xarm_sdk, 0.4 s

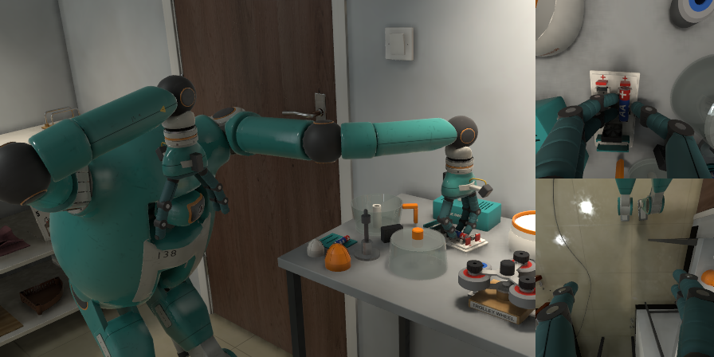R 354 -117 209, 0 0 -100, 0 100 0, 126, tips 0 -75 146, 12 74 147, -12 74 147. L 610 437 38, 0 0 -100, -25 -97 0, 17, tips 0 17 145, 12 -17 146, -12 -17 146. Base. Camera 1214 -751 643, -68 66 -33, 72 69 -8
right.set_servo_cartesian([353.5, -117.2, 209.2, -180.0, 0.0, 180.0])
right.set_gripper_position(850)
right.move_thumb(0.0, -74.9, 145.6)
right.move_index(11.5, 73.7, 146.7)
right.move_middle(-11.5, 73.7, 146.7)
left.set_servo_cartesian([610.1, 436.9, 38.1, 179.9, 0.1, -14.4])
left.set_gripper_position(113)
left.move_thumb(0.0, 17.2, 144.9)
left.move_index(11.5, -16.5, 146.3)
left.move_middle(-11.5, -16.7, 146.3)
base.move(0.0, 0.0, 0.0)

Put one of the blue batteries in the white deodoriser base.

left.set_servo_cartesian([612.2, 437.9, 52.2, 179.9, 0.1, -14.9])
left.set_gripper_position(58)
left.move_thumb(0.0, 12.7, 144.9)
left.move_index(11.5, -11.2, 146.4)
left.move_middle(-11.5, -11.7, 146.3)
